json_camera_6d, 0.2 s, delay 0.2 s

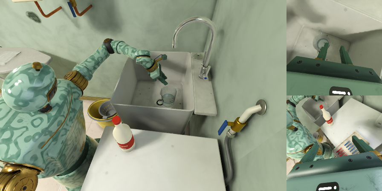R -260 270 168, 44 -5 90, 78 51 -35, 110. L 133 -92 850, 64 51 58, -4 77 -64, 38. Camera 1447, -10 -65 -75
{"right": {"position": [-0.260, 0.270, 0.168], "rotation": [0.444, -0.856, -0.264, 0.782, 0.514, -0.351], "gripper": 0.110}, "left": {"position": [0.133, -0.092, 0.850], "rotation": [0.768, -0.386, -0.510, -0.035, 0.770, -0.637], "gripper": 0.038}}

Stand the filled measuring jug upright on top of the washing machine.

{"right": {"position": [-0.260, 0.270, 0.169], "rotation": [0.444, -0.856, -0.264, 0.782, 0.514, -0.351], "gripper": 0.110}, "left": {"position": [0.144, -0.088, 0.955], "rotation": [0.828, -0.403, -0.389, 0.037, 0.733, -0.679], "gripper": 0.038}}
